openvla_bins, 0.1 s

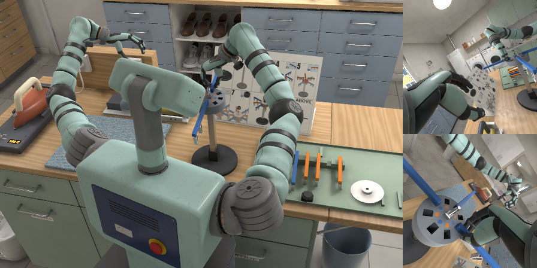R 37 -162 1286, 8 72 69, -98 -8 20, 7, tips 12 30 104, 19 49 105, 5 49 104. L -237 -282 1410, 54 77 34, -83 54 12, 48, tips 13 -9 104, 18 -70 105, 3 -70 105. Base. Camera 1879, -7 -77 -64

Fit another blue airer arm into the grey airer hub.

128 128 128 128 128 128 0 128 128 128 128 128 128 128 128 128 128 128 128 128 128 128 151 128 128 128 128 128 128 128 128 128 128 128 128
